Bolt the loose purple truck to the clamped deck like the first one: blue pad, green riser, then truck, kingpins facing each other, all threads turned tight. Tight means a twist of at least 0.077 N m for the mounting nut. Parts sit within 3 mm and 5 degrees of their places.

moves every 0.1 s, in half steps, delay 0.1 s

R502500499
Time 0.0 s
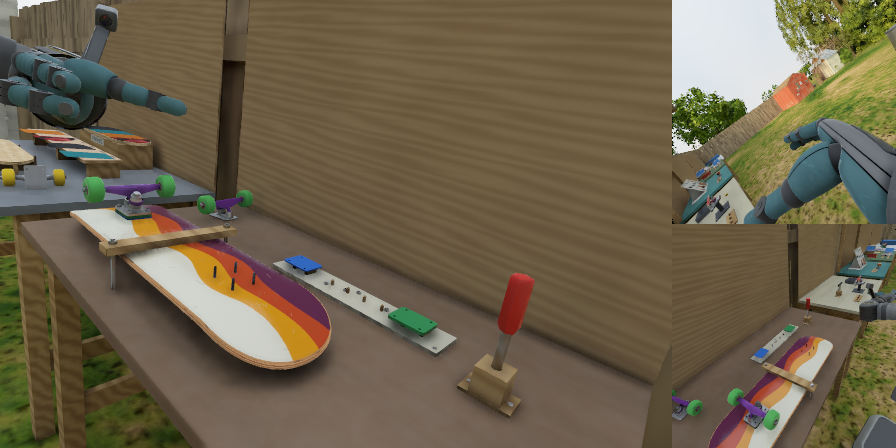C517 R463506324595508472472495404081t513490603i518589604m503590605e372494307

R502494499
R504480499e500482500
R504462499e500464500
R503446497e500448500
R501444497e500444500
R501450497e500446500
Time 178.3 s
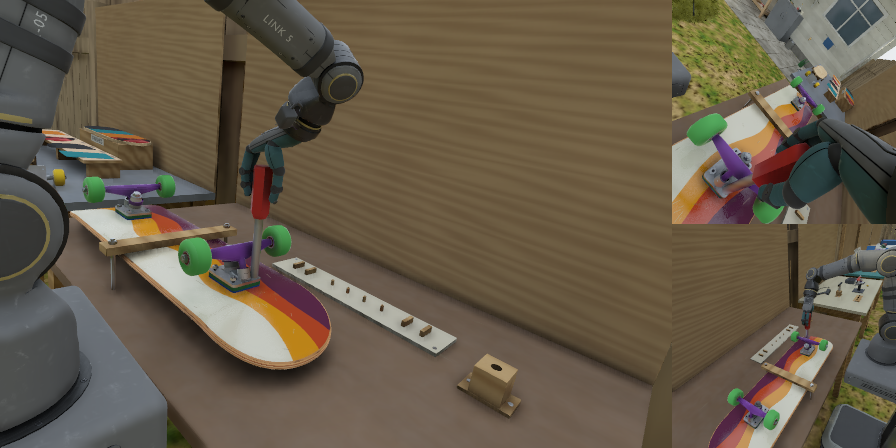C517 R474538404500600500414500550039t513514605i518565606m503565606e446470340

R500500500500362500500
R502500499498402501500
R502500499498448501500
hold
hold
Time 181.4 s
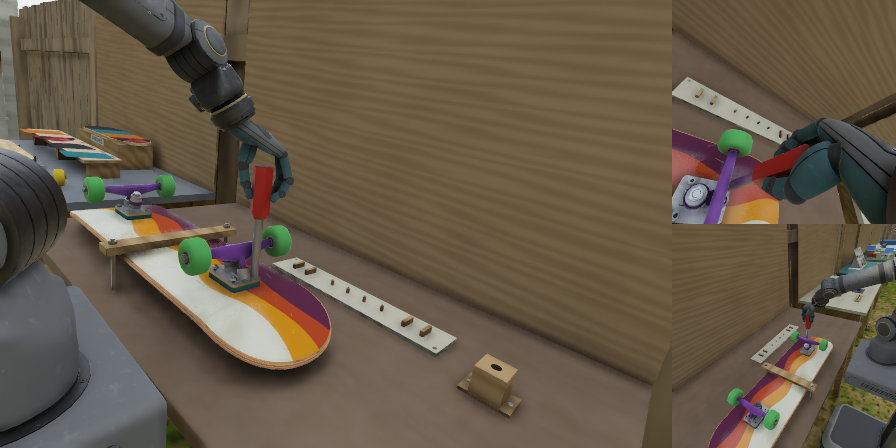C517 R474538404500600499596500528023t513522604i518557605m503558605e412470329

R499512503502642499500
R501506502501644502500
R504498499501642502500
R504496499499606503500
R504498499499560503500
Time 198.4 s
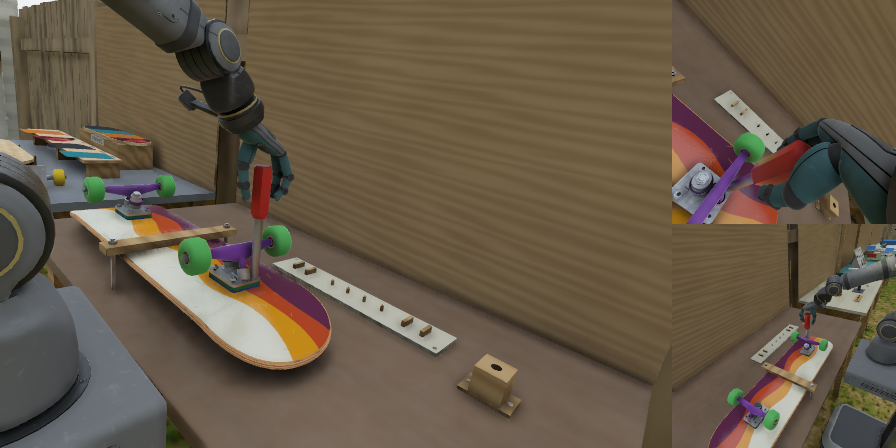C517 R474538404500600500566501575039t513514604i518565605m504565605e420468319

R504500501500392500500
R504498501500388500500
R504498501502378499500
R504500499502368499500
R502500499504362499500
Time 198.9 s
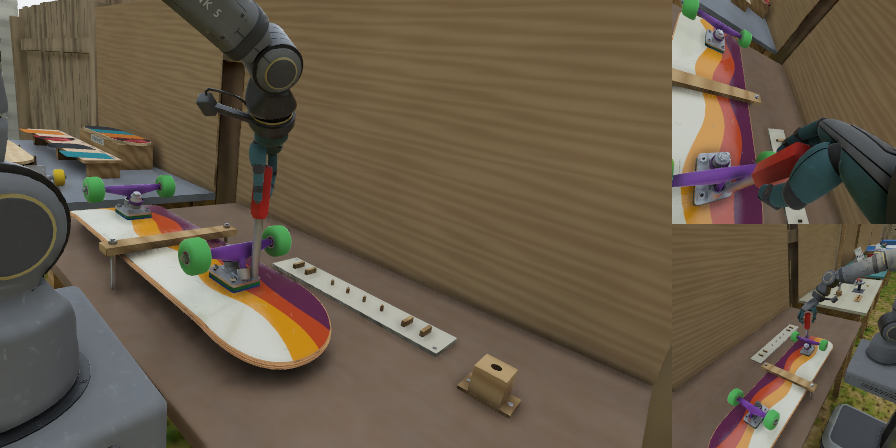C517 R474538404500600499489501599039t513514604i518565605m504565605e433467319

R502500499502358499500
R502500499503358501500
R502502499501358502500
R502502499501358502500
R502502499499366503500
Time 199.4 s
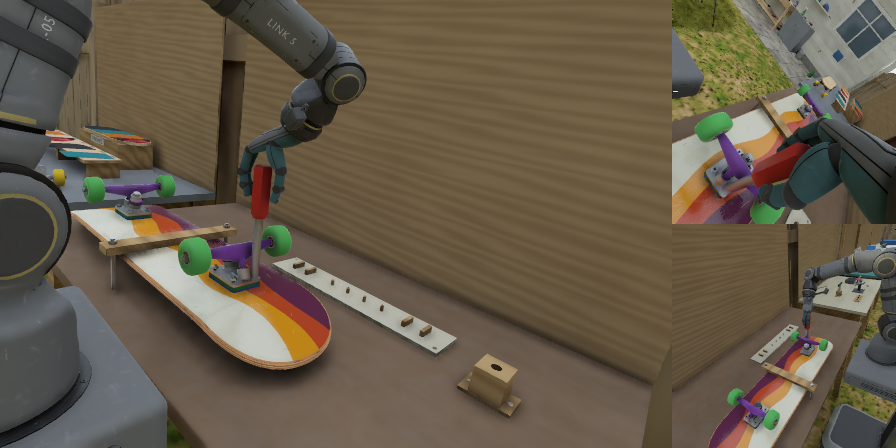C517 R474538404501600500409500541039t513514604i518565605m504565605e444471341

R499500498499404503500
hold
R501498497500484500500
hold
hold
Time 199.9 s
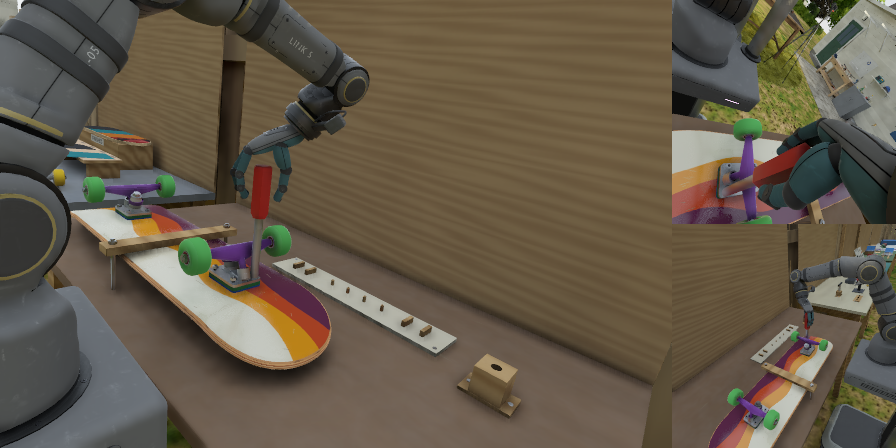C517 R474538404500600500401500489039t513514604i518565605m504565605e450476353

hold
R500500500500498500500t500505500i500495500m500495500
hold
R500500500500496500500t500505500i500495500m500495500
R502498499500496500500t500504500i500495500m500495500
R502498499500496500500t500504500i500495500m500495500
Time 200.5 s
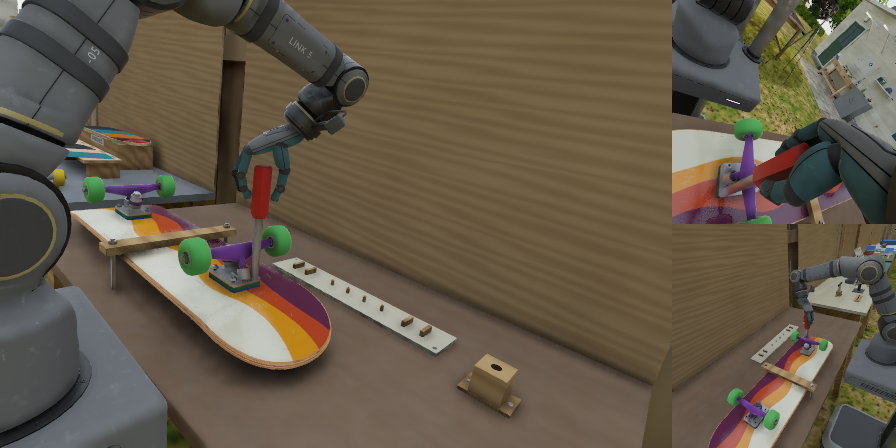C517 R474538404500600500401500488028t513518604i518559605m504560605e450477353

R502498499500504500500t500504500
R502500499500544500500t500503499m500499499
R501500497500590500500t501510498i500495499m500498499
R501500497500626500500t501515496i500491497m500496498
R501500497500638500500t501516496i499490497m500495498
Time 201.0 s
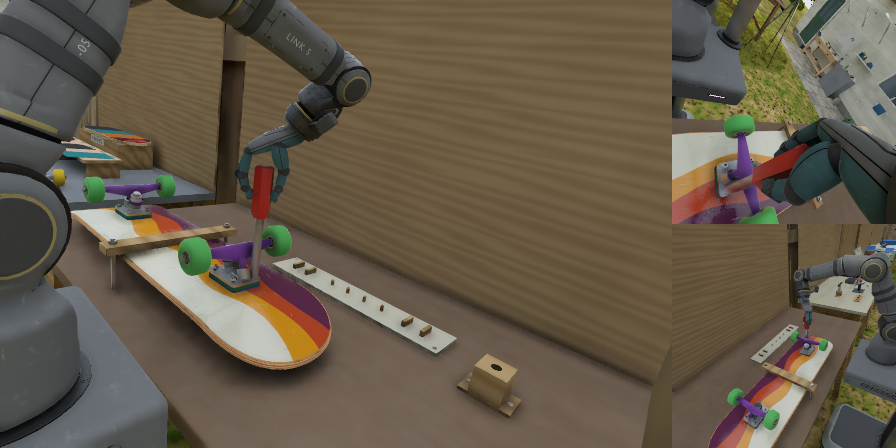C517 R474538404500600500401500517024t513521604i518556606m504557605e449475350

R500498500500642500500t502516496i499489497m500493498
R502498499500642500500
R503498501502644499500
R503498503502642499500t502517495
R501498504502634499500
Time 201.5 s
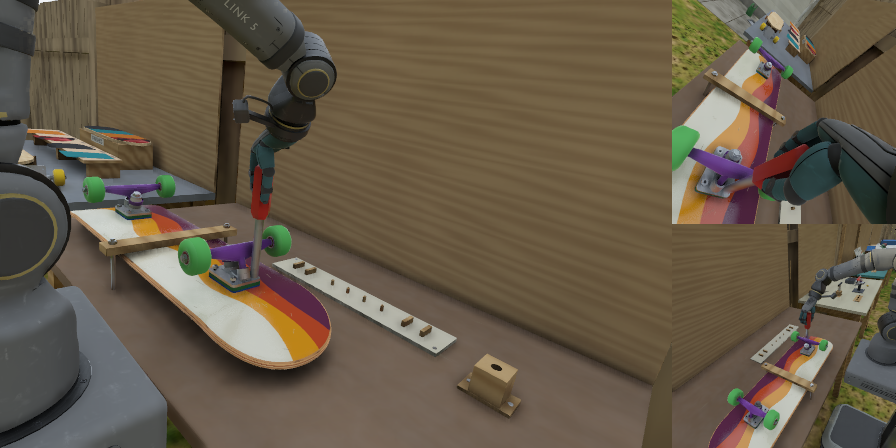C517 R474538404500600499466501594023t512521604i517555605m504556605e438467328

R503498501502622499500
R503498501502614499500
R504500501502608499500
R504498501502608499500
R504498501500610500500
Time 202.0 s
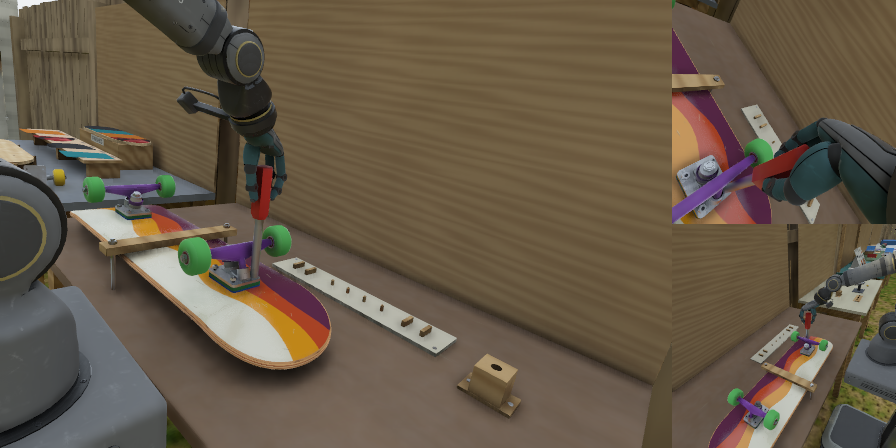C517 R474538404500600499550501586023t513521604i517556605m504557605e426468316

R504496501500618500500
R503496501500626500500
R503498501501636497500t502516496i500490497m500494498
R502498499501640497500
R500500500501644497500
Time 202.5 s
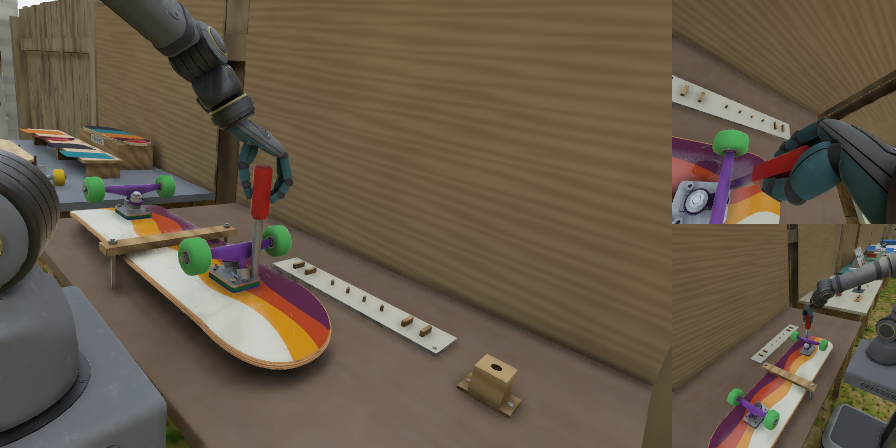C517 R474538404499600498599501514023t513521604i518556605m503557605e423468326

R500502500501644497500e663528592
R500500500501644497500t502515496i499491497m500495498
R500500500499636498500
R498500501497596499500t502514496
R500500500496552499500t502515496
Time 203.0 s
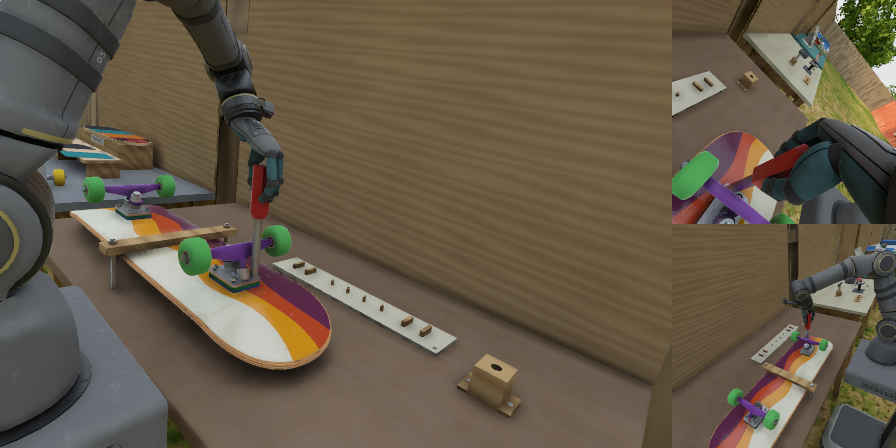C517 R474538404500600501563501422023t513521604i517556605m503556605e451473344

Rt501516495i500490497
Rm500494498
Ri500489497
hold
Rt501508498i500495498m500497499
Rt500500501i499500500m501500500
R501498497502490499500t500499500i500501500m500501500
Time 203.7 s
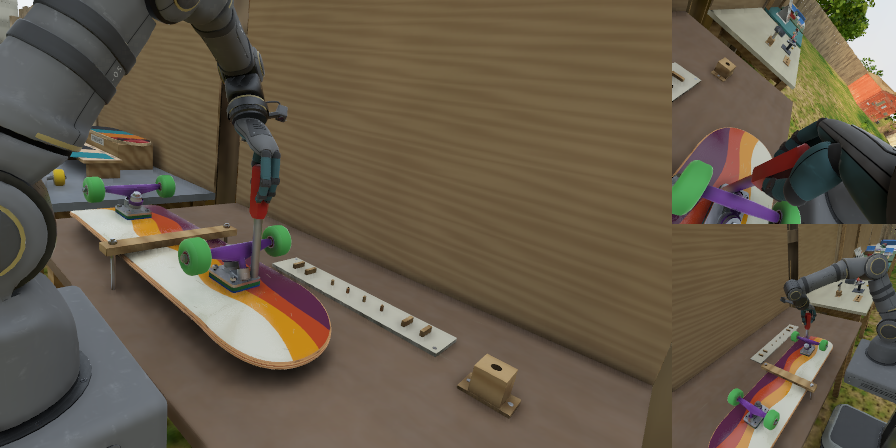C517 R474538404500600499552499414023t513521604i518556605m503556605e455476349

R501498497502474499500t500499500i500502500m500502500
R501500497500444500500t500499500i500502500m500502500e477478464
R503500497501404502500t500498500i500503500m500503500
R504498499501374502500t500495500i500506500m500506500
R504492499500356500500
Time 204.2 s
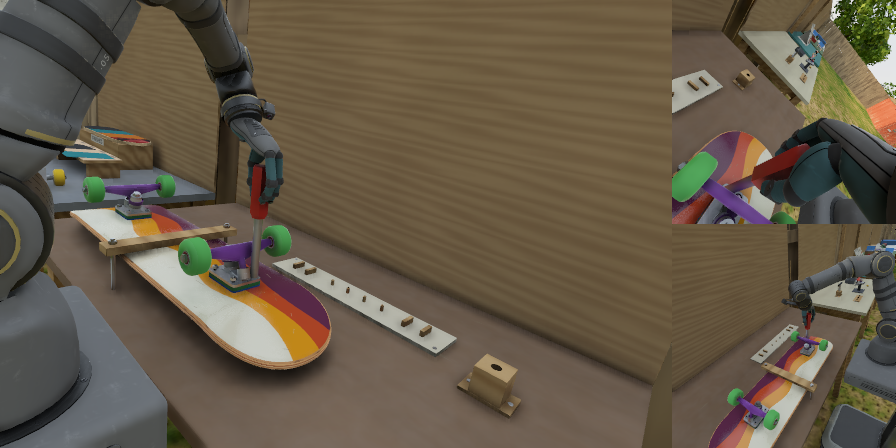C517 R474538404500600500573501432029t513518605i517559605m503559605e451473344

R503492501499350498500i500504500m500504500
R503494501499350498500
R505496502501354497500
R505498502504362499500
R505500502504372499500
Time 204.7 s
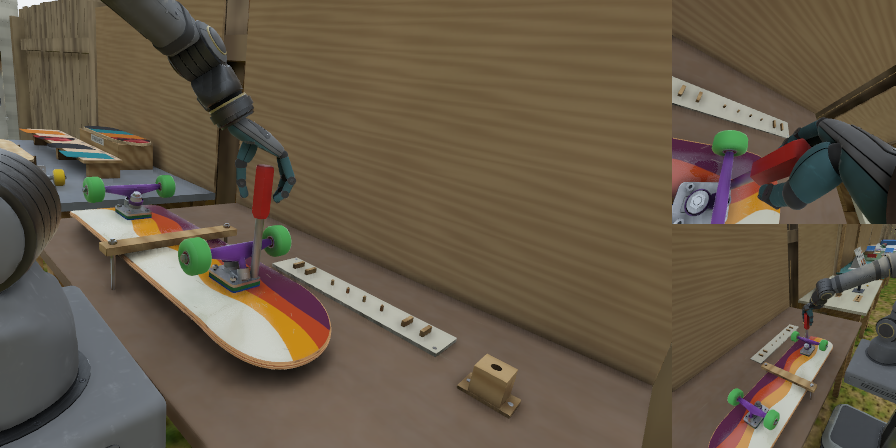C517 R474538404499600498595502532038t513514604i517565605m503565605e421468325

R503500503502382499500
R501500502502386499500
R501498504502388499500
R503498501502382499500
R504498501502372499500
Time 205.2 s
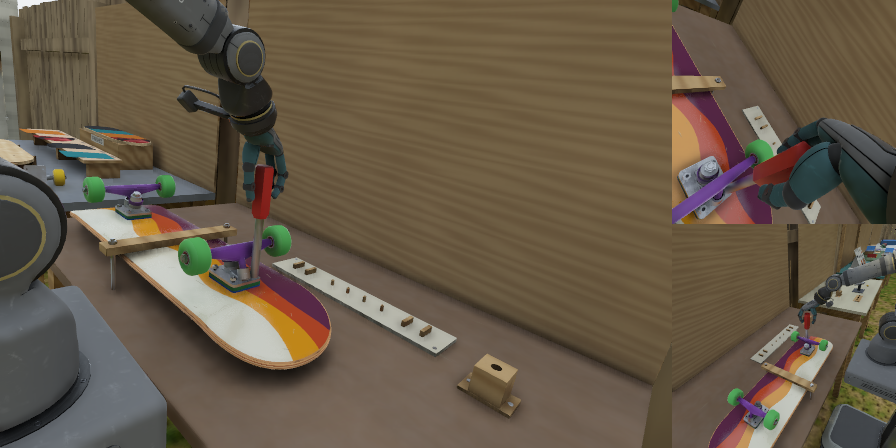C517 R474538404499600499535501594038t513514604i517565605m503565605e428468316

R504500499502362499500
R504500499502354499500
R504502499502350499500
R502502499503348501500
R501502497501348502500
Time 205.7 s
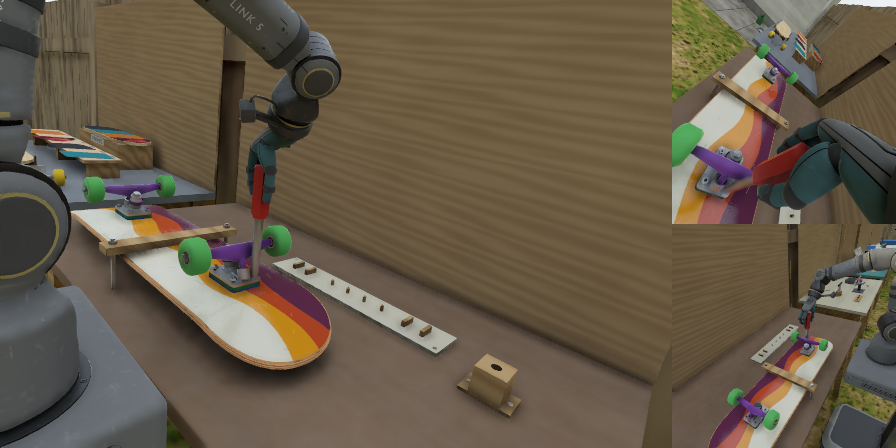C517 R474538404501600499440501580038t513514604i517565605m503565605e440468332

R501500497501348502500
R501500497499376503500
R502500499499424503500
hold
R499498498500492500500
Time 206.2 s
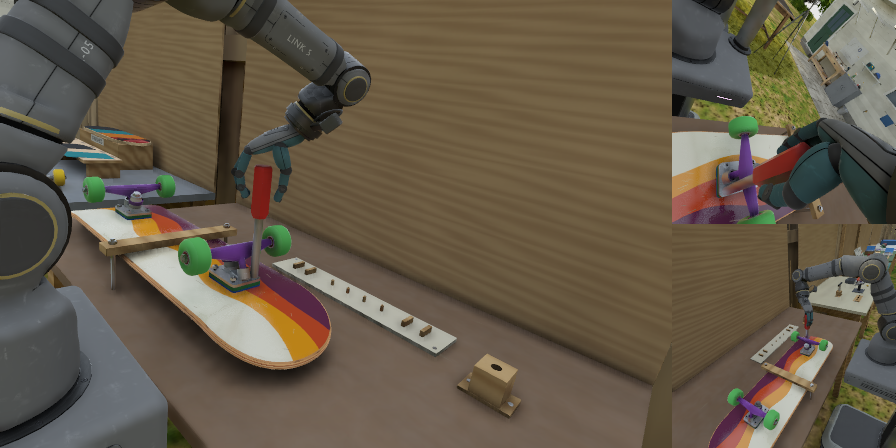C517 R474538404500600500400500496038t513514604i517565605m503565605e449476352

R501498497
hold
Rt500504500i500497500m500497500
R502500499500496500500t500506500i500495500m500495500
R500500500500492500500m500495500
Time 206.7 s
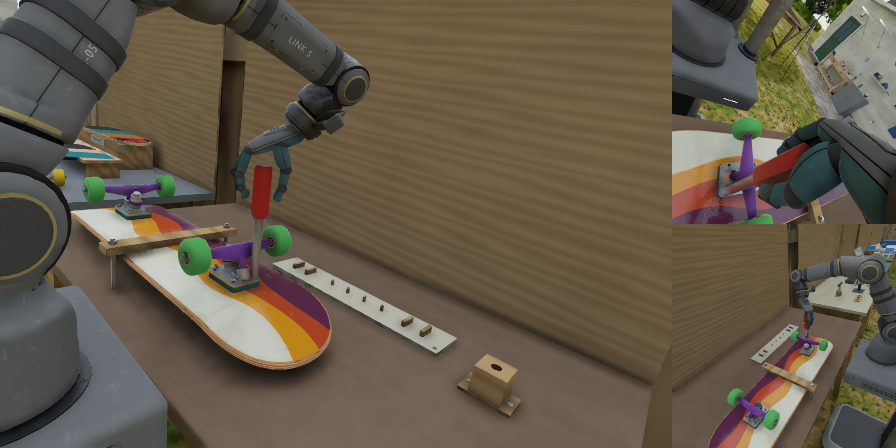C517 R474538404500600500400500492035t513516604i517563605m503564605e449476353

R500500500500488500500t500505500i500495500m500495500
R500500500500488500500t500504500i500495500m500495500
R502500499500486500500t500501500i500499500m500499500
R502500499500496500500t500506498i500497499m500498499
R502500499500538500500t501513496i500494498m500497498
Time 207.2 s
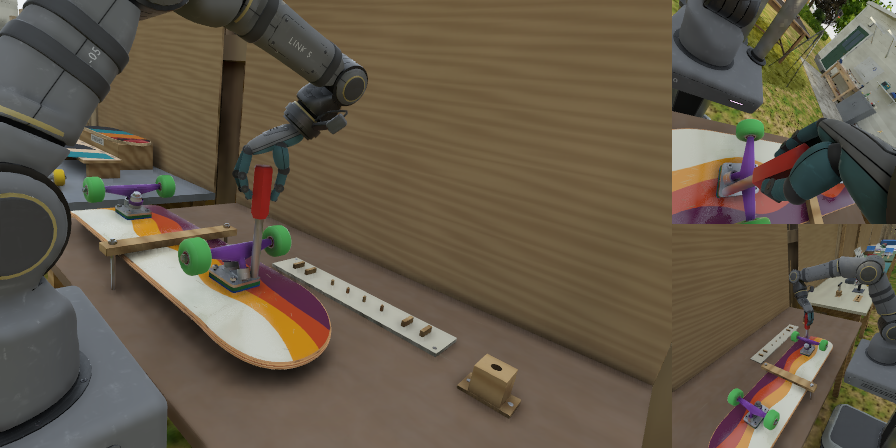C517 R474538404500600500401500483026t513520605i517558605m503558606e450477354

R502500499500588500500t501516495i500491497m500495498
R501498497500626500500t501514496
R501498497500642500500i500490498m501494499
R502498499500646500500
R502498499500646500500
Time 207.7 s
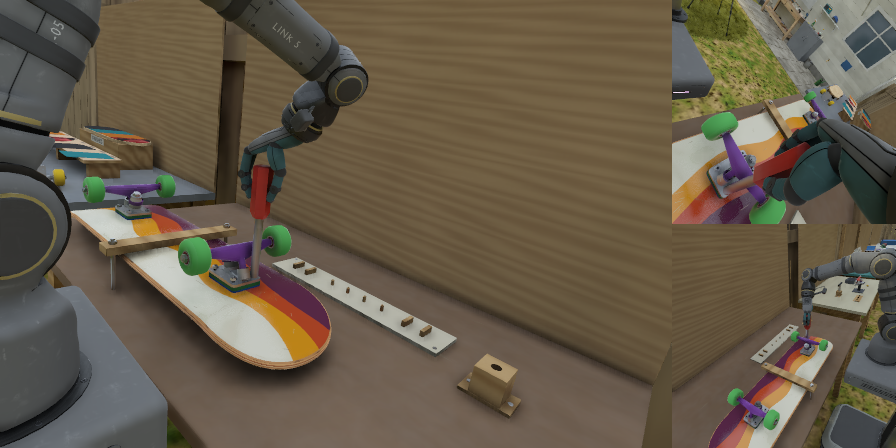C517 R474538404501600500415501552023t513522604i518557605m503558605e445471343

R503498501500644500500
R503496501502642499500
R503498501502634499500
R501498502502626499500
R503498501502616499500
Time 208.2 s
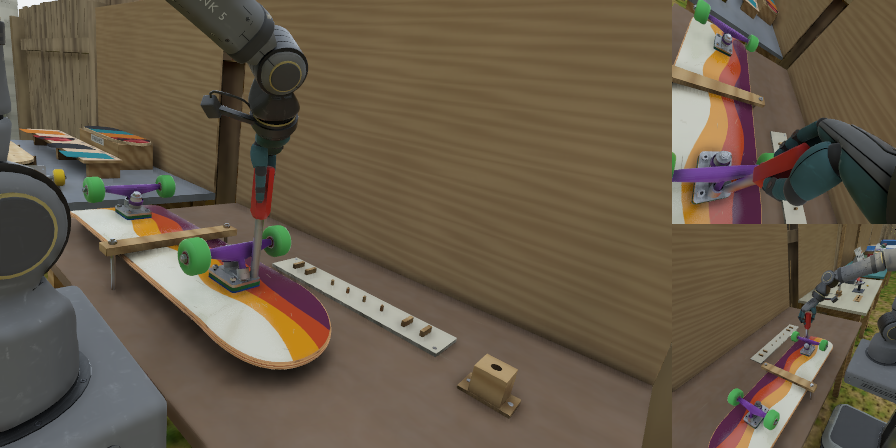C517 R474538404500600499502501600023t513522604i518557605m504558605e434467320

R504498501501610497500
R504498501501608497500
R504498501500610500500
R503496501500618500500
R503496501500628500500
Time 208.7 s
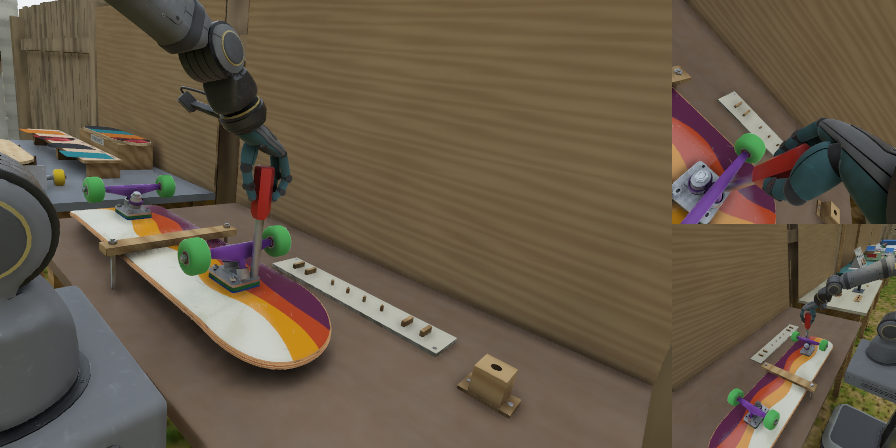C517 R475538404500600499574501567023t513522604i518557605m504558605e422468318

R503498501501636497500t502515496
R503498501501642497500
R500500500503644497500
R500502500502646499500e659528593
R500500500502646499500
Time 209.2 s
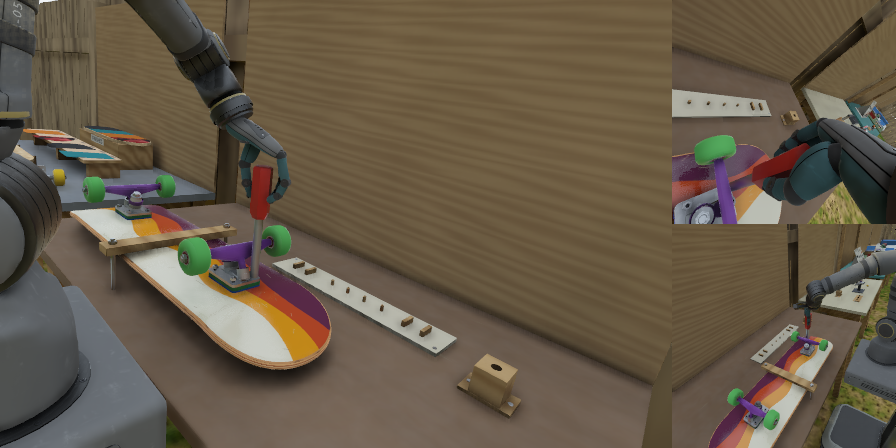C517 R474538404499600500596501474023t513522604i518557605m504558605e435468332

R500500500497638499500
R500500500496598499500
R500500500497552499500
hold
R499498498500504500500
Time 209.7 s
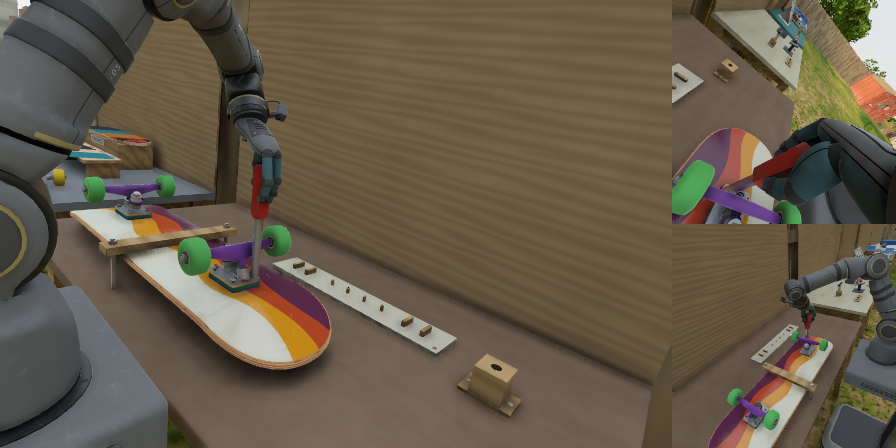C517 R474538404500600500552500415023t513522604i518557605m504558605e454476348

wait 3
Rt501507499i499495499m500497499
Rt499500500i500499500m500499500
R502500499500498500500t500499500i500501500m500501500
R502500499500490500500t500499500i500502500m500502500
R501500497500452500500t500499500i500503500m500503500
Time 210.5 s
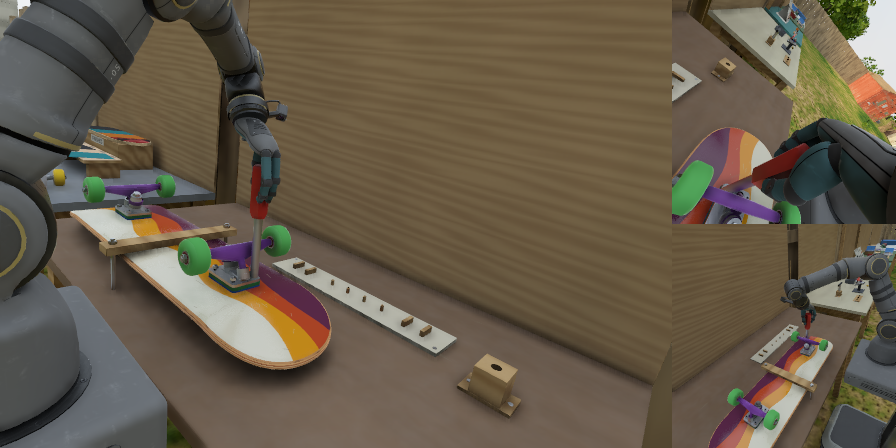C517 R474538404500600500552500414026t513520604i518557605m504559606e454476349

R501500497500410500500t500498500i500503500m500503500
R503498497500376500500t500494500i500506500m500505500
R503494497500362500500t500495500
R504492499500358500500
R503492501500358500500
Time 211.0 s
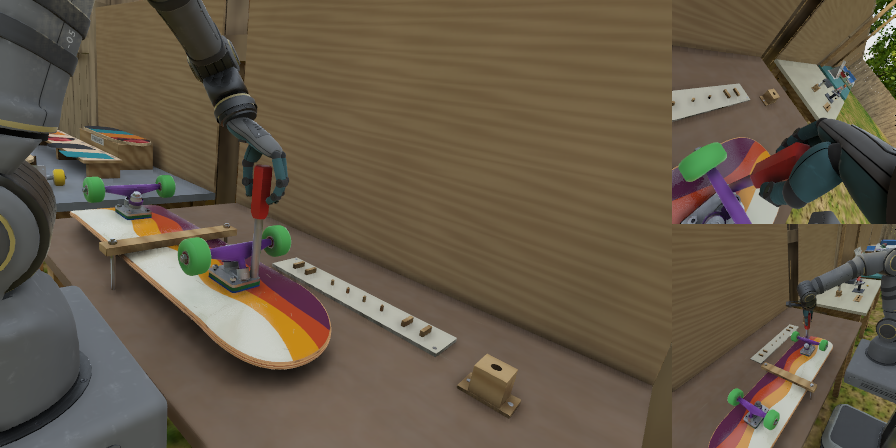C517 R474538404499600500592501461036t513515604i518564605m504564606e442469337

R503496503500360500500
R503498503502364499500
R505500502504372499500
R504500501504382499500
R503500503503388497500
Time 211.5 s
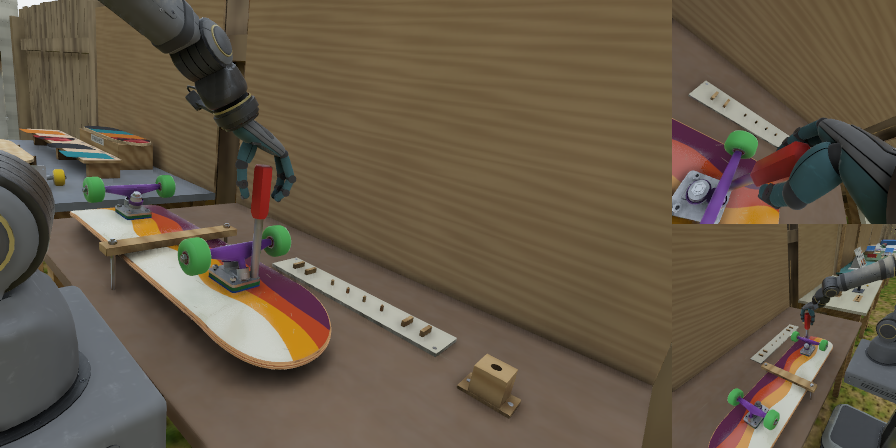C517 R474538404499600499582502557038t513514604i518565605m504565606e421468321

R503500503501392497500
R503498501500392500500
R503496501500388500500
R502498499500378500500
R504500499502368499500
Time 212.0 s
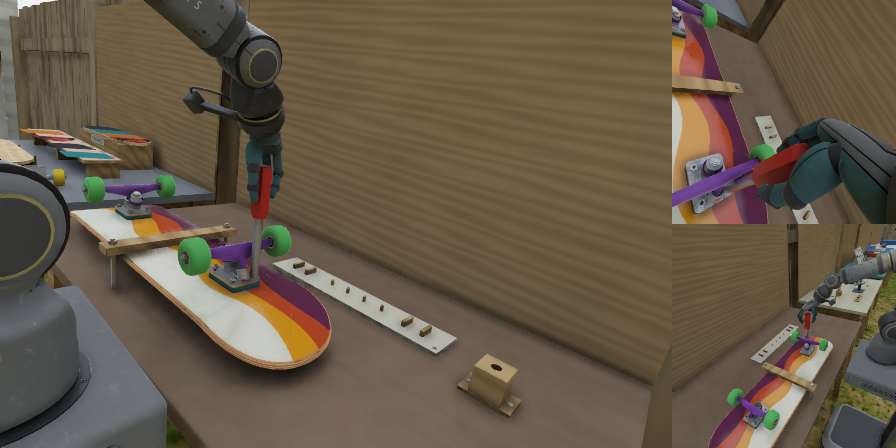C517 R474538404500600499515501599038t513514604i518565605m504565606e431467317

R504502499502360499500
R504502499503356501500
R502502499503356501500
R502500499501356502500
R502500499501356502500
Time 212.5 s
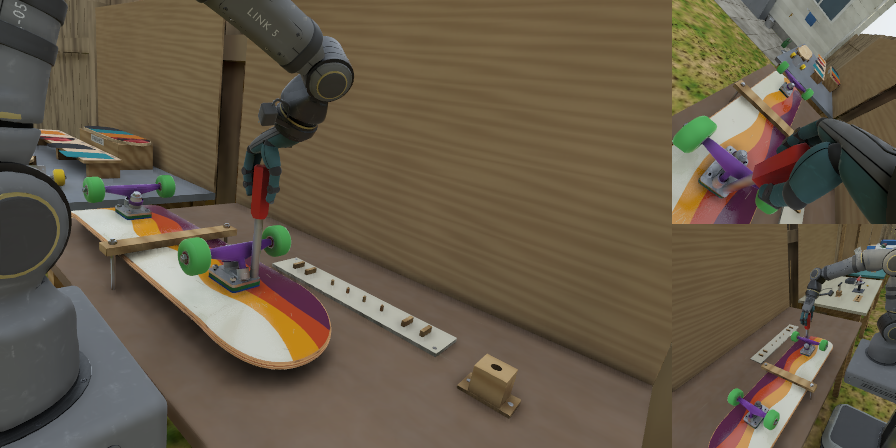C517 R474538404501600500425501566038t513514604i518565605m504565606e442469338

R502500499499364503500
R501500497499404503500
hold
R499500498500484500500
hold
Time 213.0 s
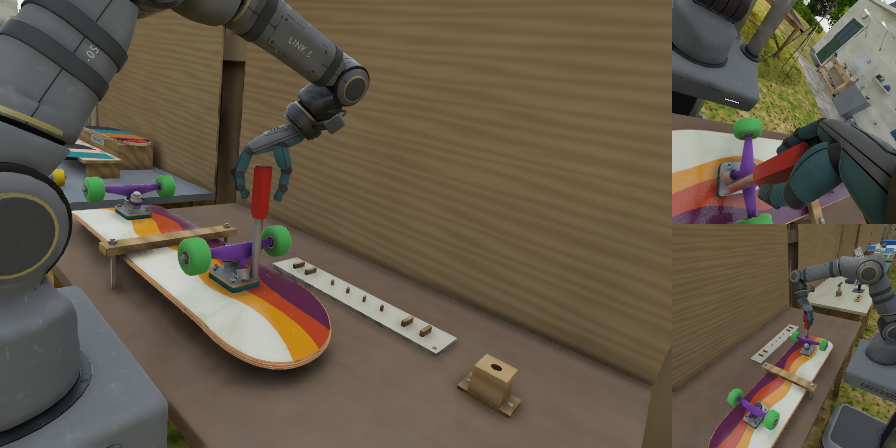C517 R474538404500600500401500488038t513514604i518565605m504565606e449477353

hold
hold
R502498499500500500500t500506500i500495500m500494500
R502498499500498500500
Ri500495500m500494500
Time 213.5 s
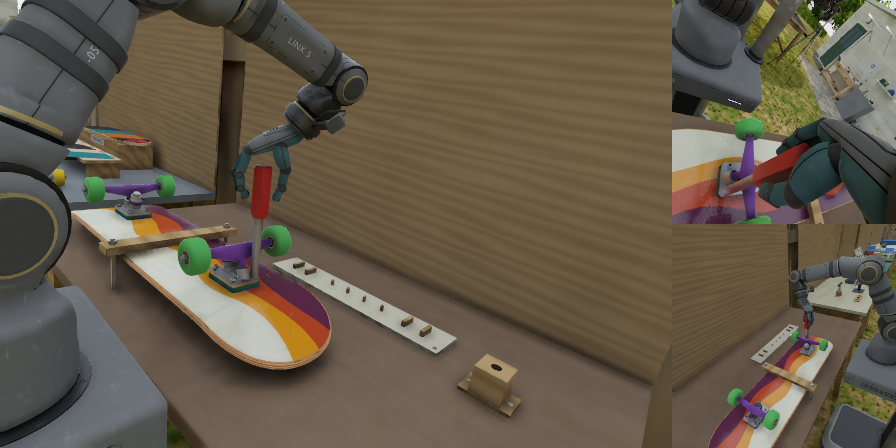C517 R474538404500600500401500486033t513517604i518563605m504562606e449477354

R502500499500496500500t500504500i500495500m500495500
Rt500504500i500495500
R501498497501504502500t500502499i500498499m500498499
R501500497500546500500t500508498i499496498m500497498
R503500497500592500500t501514496i499492498m500495498
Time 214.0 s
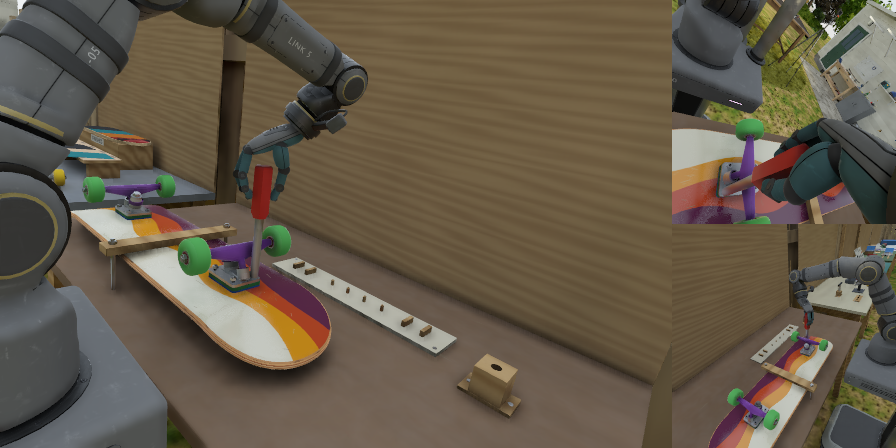C517 R474538404500600500401500486025t513520604i518558605m504557606e449477354

R501500497502626499500t501515496i499491498m500495498
R501498497502640499500t502515496i500491498m500494498
R500498500500644500500
R503498501501644502500
R503496503501644502500
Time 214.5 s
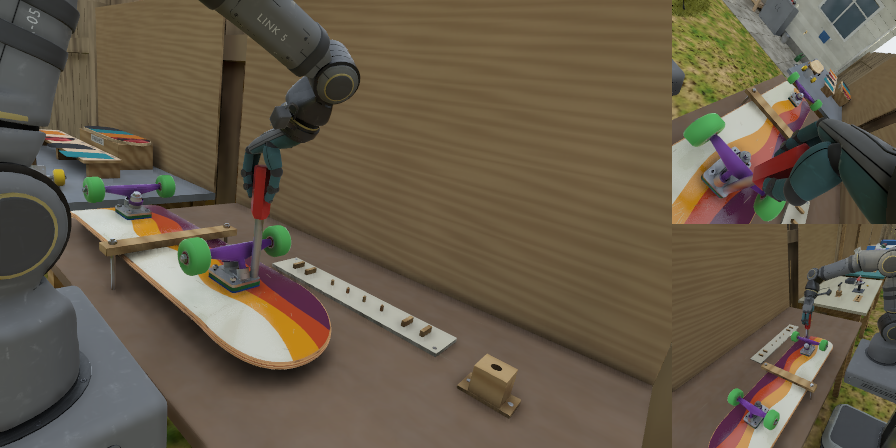C517 R474538404501600500430501571023t513521604i518557605m504557605e442469338

R503496503502642499500
R503498501502632499500
R503498501502622499500
R503498501502614499500
R504498501502610499500
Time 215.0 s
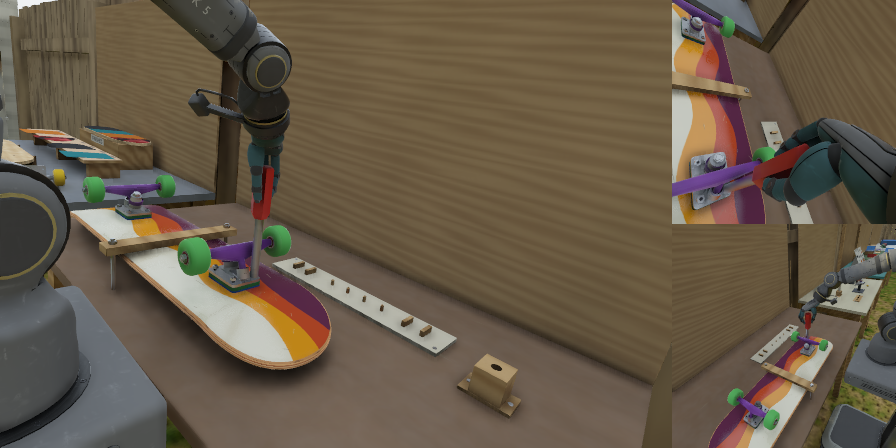C517 R474538404500600499520501598023t513521604i518557605m504557605e432467317

R504498501502608499500
R504498501500610500500
R503496501500618500500
R503496503499626498500
R503496501501636497500
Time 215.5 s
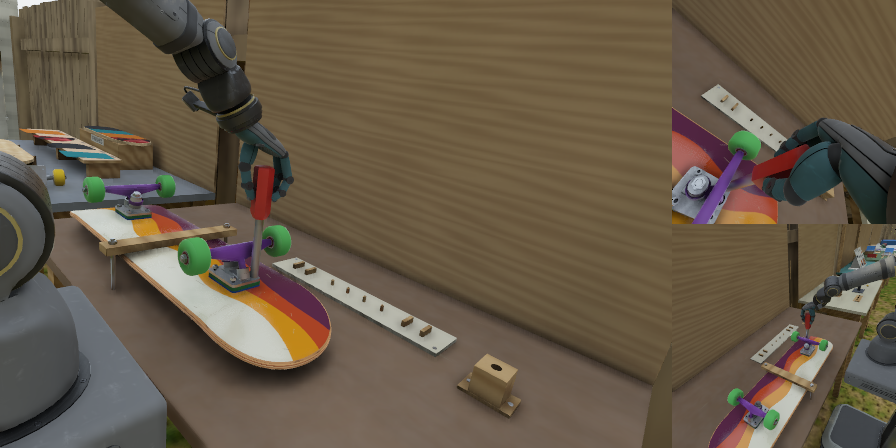C517 R475538404499600499585501552023t513521604i518557605m504557605e421468320

R502498499501640497500
R500500500503644497500
R500500500501644497500
R500500500499646498500
R500500500497638499500
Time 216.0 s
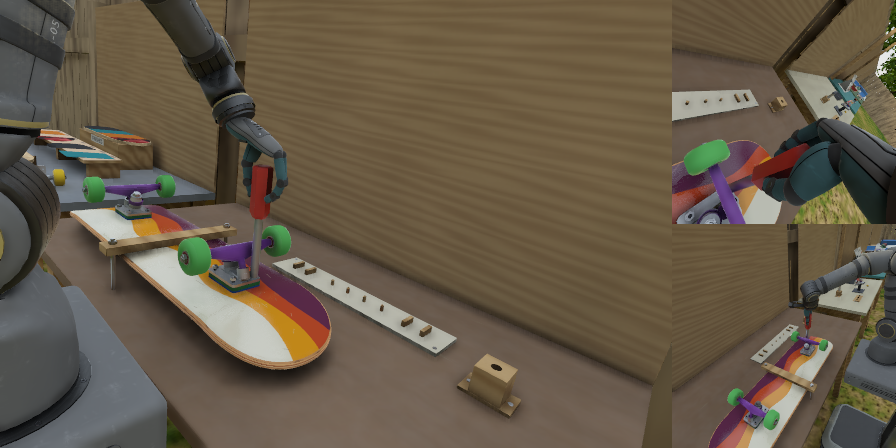C517 R475538404499600501588501453023t513521604i518557605m504557605e442469336

R500500500497598499500
R499498498497552499500
R499498498
hold
hold
